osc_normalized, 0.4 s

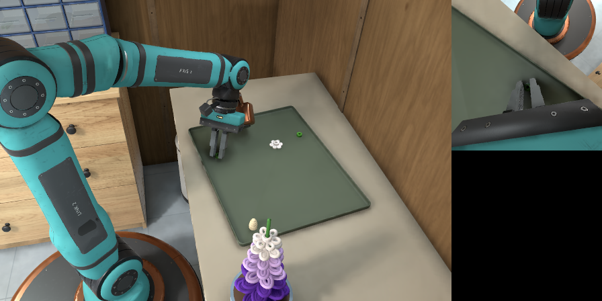R 416 113 24, -29 -31 -91, -71 71 -1, 15. Camera 129 -660 785, 28 68 -67, 93 -38 -1

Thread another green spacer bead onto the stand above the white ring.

[-0.038, -0.202, 0.348, 0.000, 0.000, 0.000, 0.75]
